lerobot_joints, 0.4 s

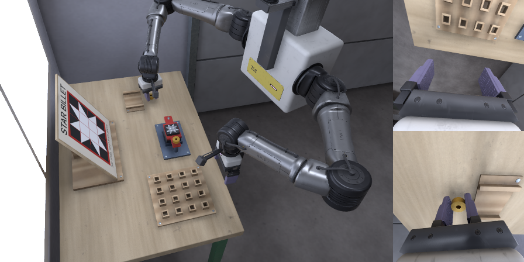R joints 96 62 -122 117 80 -65 -32, 426 -328 38, 0 0 -100, 100 -3 0, 27. L joints 96 55 -100 127 90 -84 57, 410 227 158, 0 0 -100, -25 -97 0, 94. Torso joints 330. Camera 862 683 1034, -38 -55 -75, -86 51 7
{"right_j1.pos": 96.2, "right_j2.pos": 62.5, "right_j3.pos": -122.2, "right_j4.pos": 117.2, "right_j5.pos": 79.6, "right_j6.pos": -65.0, "right_j7.pos": -31.7, "right_grip.pos": 29, "left_j1.pos": 95.7, "left_j2.pos": 55.1, "left_j3.pos": -100.0, "left_j4.pos": 126.9, "left_j5.pos": 89.6, "left_j6.pos": -83.7, "left_j7.pos": 56.9, "left_grip.pos": 100, "t1.pos": 330.3}

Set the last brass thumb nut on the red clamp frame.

{"right_j1.pos": 103.9, "right_j2.pos": 58.8, "right_j3.pos": -120.4, "right_j4.pos": 121.5, "right_j5.pos": 86.6, "right_j6.pos": -70.7, "right_j7.pos": -59.2, "right_grip.pos": 23, "left_j1.pos": 95.5, "left_j2.pos": 55.2, "left_j3.pos": -100.0, "left_j4.pos": 126.9, "left_j5.pos": 89.5, "left_j6.pos": -83.6, "left_j7.pos": 56.8, "left_grip.pos": 100, "t1.pos": 331.6}
